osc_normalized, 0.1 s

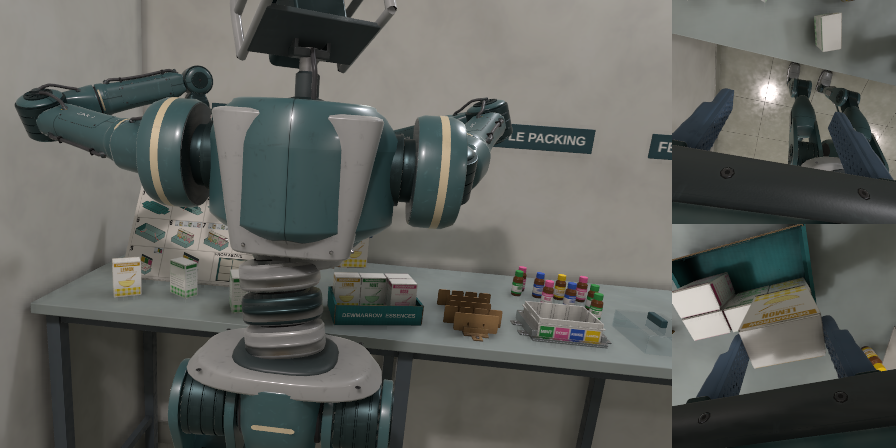R 433 -82 215, -1 1 -100, -22 97 1, 66. L 319 288 342, -1 -1 -100, 0 -100 1, 90. Base. Camera -714 -114 482, 97 7 -21, 9 -99 7

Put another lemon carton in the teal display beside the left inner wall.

[-0.089, 0.008, -0.013, 0.000, 0.000, 0.000, -0.17, 0.000, 0.000, 0.000, 0.000, 0.000, 0.000, -0.64, 0.000, 0.000, 0.000]
